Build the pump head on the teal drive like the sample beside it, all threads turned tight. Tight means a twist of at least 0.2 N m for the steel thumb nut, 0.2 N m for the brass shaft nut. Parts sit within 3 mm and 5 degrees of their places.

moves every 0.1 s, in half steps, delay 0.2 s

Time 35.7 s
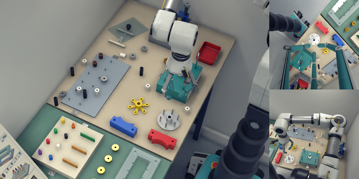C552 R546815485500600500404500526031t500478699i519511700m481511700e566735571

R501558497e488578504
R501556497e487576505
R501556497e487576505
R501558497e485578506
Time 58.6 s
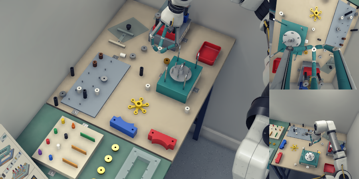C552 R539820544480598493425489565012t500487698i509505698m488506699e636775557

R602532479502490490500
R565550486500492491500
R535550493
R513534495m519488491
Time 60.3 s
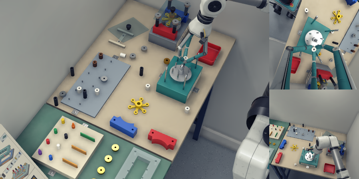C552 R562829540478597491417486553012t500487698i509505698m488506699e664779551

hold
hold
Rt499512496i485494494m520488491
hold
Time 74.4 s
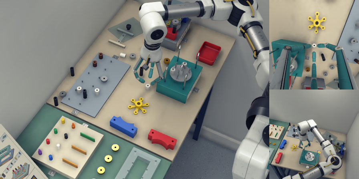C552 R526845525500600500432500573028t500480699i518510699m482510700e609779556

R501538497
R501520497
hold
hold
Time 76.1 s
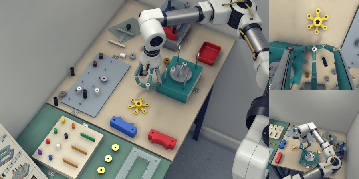C552 R527852525500600500431500573012t500487698i511506699m489506699e610783556

R500358496500490500500i484491493
R514348497500486500500e503438496
R535348497500484500500
R571370501500484500500
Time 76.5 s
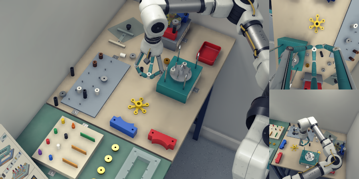C552 R526833525499600500428500570012t500488698i511506699m489506699e609777556

R607404502500484500500
R637446502501484497500
R650486501501484497500
R640524500501486497500i483492493
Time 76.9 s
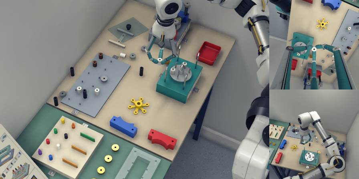C552 R538814525499600500422499563012t500488698i511506699m489506699e615769556

R614556501499488498500
R577572500499492498500
R542568498499494498500
R519550497
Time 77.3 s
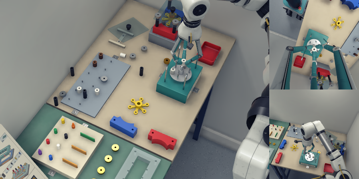C552 R560818526499600500418499557012t500488698i510506699m489506699e636772557

R507528496
hold
hold
hold
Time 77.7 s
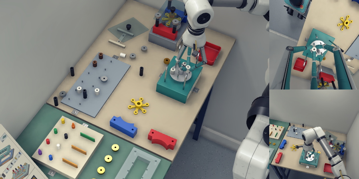C552 R563826526500600500417500555012t500488698i510506699m489506699e643776556

hold
R503506496504496503500i483493493
R503516496505494504500
R502520495505494504500
R500520496
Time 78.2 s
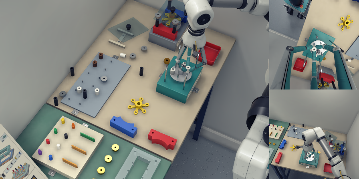C552 R564827526499600501416499554012t500488698i510506699m489506699e644776556

R501518497
R501516497e517500498
R501510497
hold
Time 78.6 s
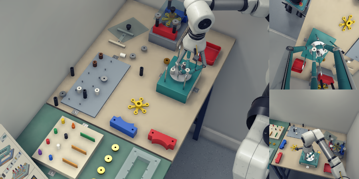C552 R563831526498600502415497553012t500488698i510506699m489506699e645777556

hold
R501498497
hold
hold
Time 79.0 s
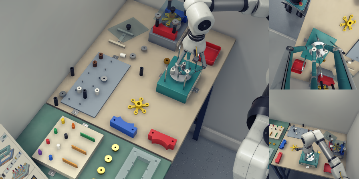C552 R563832526498600502415497553012t500488698i510506699m489506699e646777556

R501512497
R501528497
R501536497
R501534497
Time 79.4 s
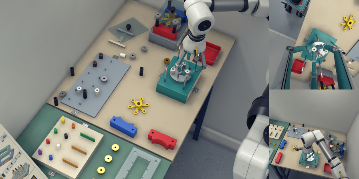C552 R564833526498600502415497553012t500488698i510506699m489506699e646777556

R500522496
hold
hold
hold
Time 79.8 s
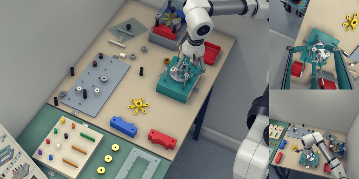C552 R564838526498600502415497553012t500488698i510506699m489506699e647778556

Rt499508497i487495495m514493494
R501500497t500503499i496498498m505497498
Rt500499500i501500500m499500500
Rt500499500i501501500m499501500
Rt500498500i501501500m499501500
Rt500498500i502501500m498501500
Rt500496500i503502500m497502500
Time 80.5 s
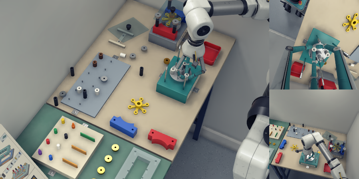C552 R564838526498600502415497553016t500486698i512507699m487507699e647778556

Ri503502500
Rt500497501i503501501m498502501
Rt500498501i503501501
R501494497t500498501
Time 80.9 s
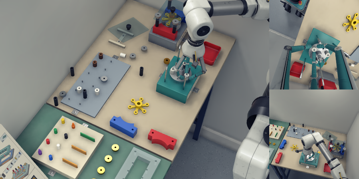C552 R564839526498600502415497553025t500481699i516510699m483510699e647779556

R501478497m499500500
R499456498
R498424496500504500500
R491396496500510500500
R461386491500516500500e442462506
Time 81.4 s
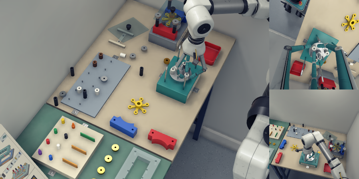C552 R564835526498600502415497553027t500480699i517510700m482510700e647778556

R425394488499520498500
R387436483499524498500
R360482480499528498500
R347524477500530500500
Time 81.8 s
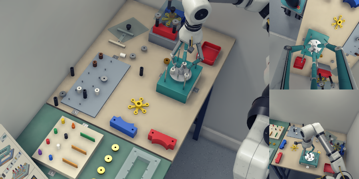C552 R556818525498600501420498560027t500480699i517510700m482510700e638773557

R345546476500532500500
R346554478500534500500e370506477
R346556478500534500500
R346556480501532502500
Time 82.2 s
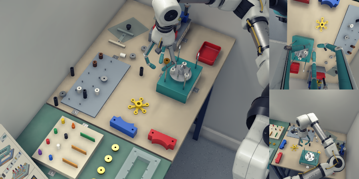C552 R532821522500600501431499573027t500480699i517510700m482510700e614770556

R346560478499532503500
R344560479499530503500
R346558480499528503500
R356554481501524502500
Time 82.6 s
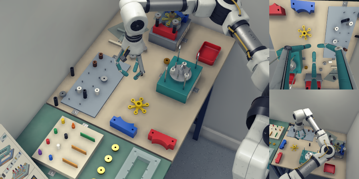C552 R507831519501600500446500584027t500480699i517510700m482510700e591772550

R372548482501520502500
R399538486
R426526489502508504500
R458514493
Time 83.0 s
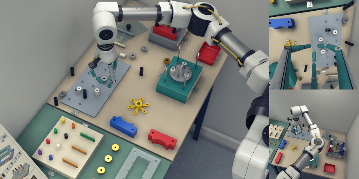C552 R483840517501600499458501591027t500480699i517510700m482510700e571775539

hold
R495500498
hold
hold
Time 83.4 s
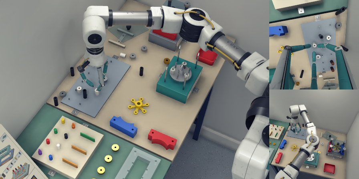C552 R476842516500600500460500592027t500480699i517510700m482510700e564777533

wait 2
R501518497
R501538497
R501554497
R501554497
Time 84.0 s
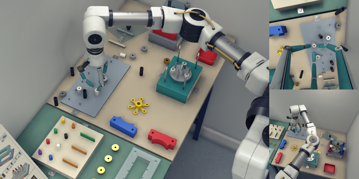C552 R476844516500600500460500592027t500480699i517510700m482510700e564777533

R503538496
hold
hold
hold
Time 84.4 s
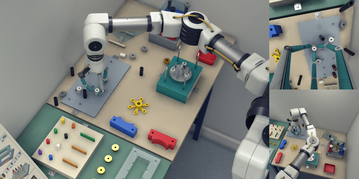C552 R476852516500600500460500592027t500480699i517510700m482510700e564781533

hold
Rt500503500i498498500m503499500
Rt500505500i496497500m505498500
Rt500505500i496497500m505498500
Rt500501500i498499500m502499500
Rt500506498i493496497m507495497
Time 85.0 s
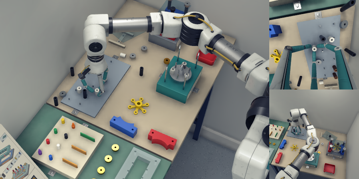C552 R476852516500600500460500592022t500483699i515509700m485509700e564782533

Rt500511497i486492495m514492495
R501494497t500515495i481490492m519489492
R501478497500502500500
R506460499m516490493
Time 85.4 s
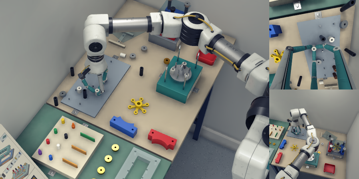C552 R476852516500600500460500592013t500487699i511506698m489507699e564782533

R532440501500504500500i484489493
R564428505500506500500m516489493
R600420510500510500500
R625418513500512500500
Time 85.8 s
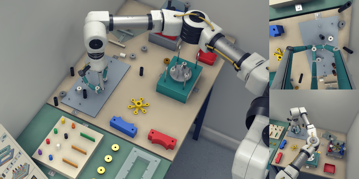C552 R477848516500600500461500592011t500488699i510506698m490507699e565779534

R638418512499516498500
R643418512499516498500
R644418514501518497500e614470552
R644418514501520497500e618470546
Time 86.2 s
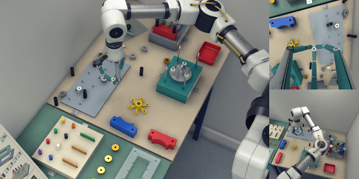C552 R495835518499600500467500594011t500487699i511506698m490506699e580774544

R644418514499520498500e618474539
R644418511499520498500e619478532
R645420513498520496500e624468524
R645428513498518496500e630466519
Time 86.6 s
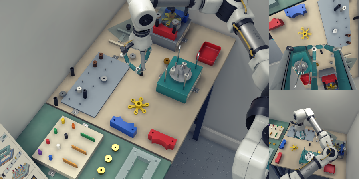C552 R518822521499600500477499597011t500487699i511506698m490506699e599769553

R645460513498518496500
R637498511499516498500
R603546506501514497500
R561580504501512497500
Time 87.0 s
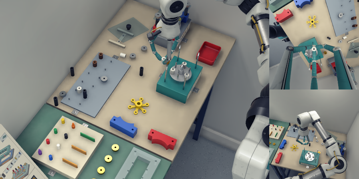C552 R542811524499600500487500599011t500487699i510506698m490506699e620764556

R525586500
R508570498499506498500
R503542496
Ri485488493
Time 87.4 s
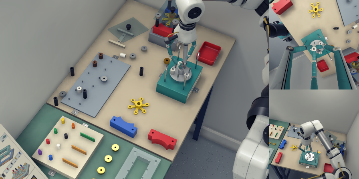C552 R555819525500600500494500600011t500487699i510506698m490506699e634770557

hold
hold
hold
R500500500500498500500
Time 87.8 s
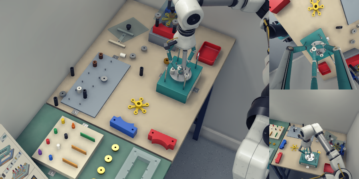C552 R555826525500600500496500600011t500487699i511506698m490506698e635772557

R501504502497496499500t500514495i484489493m515488493
R499508503
R501512502497496499500
R500514500
R501516497
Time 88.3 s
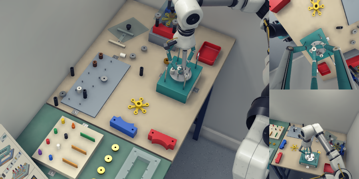C552 R555827525501600499495501600011t500487699i511506698m490506698e635773557

R501516497
R501514497
R501510497
hold
